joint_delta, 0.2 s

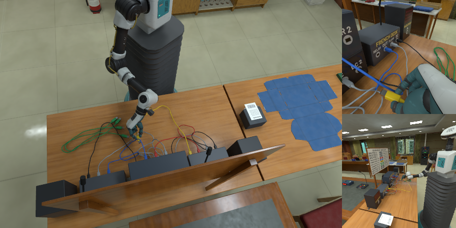R joints -5 23 97 -25 -81 126, 396 -492 93, 51 -19 -84, -32 -95 2, 3, tips 14 34 124, 16 60 125, 7 45 62, -10 43 56, -22 42 51. Torso joints 433. Base. Camera 761 -728 1231, -26 37 -89, 70 71 8

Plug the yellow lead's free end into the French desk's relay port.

R498510499509502503497t502515495i503486495m500500500r500499500l500500500 B500500500
